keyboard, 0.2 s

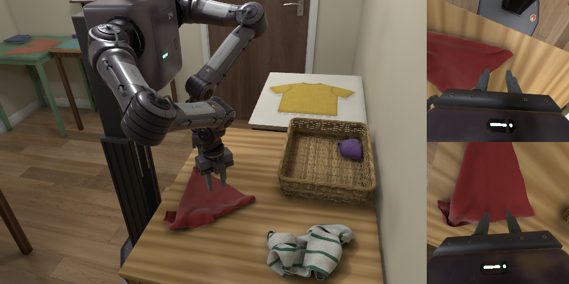R -45 732 871, 0 100 0, 92 -1 40, 36. L -96 737 1045, 0 100 0, 6 0 100, 36. Base. Camera 820, -4 54 84, 100 8 0

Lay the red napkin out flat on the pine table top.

R> d8 w4 q2 L> d1 f1 s2 e5
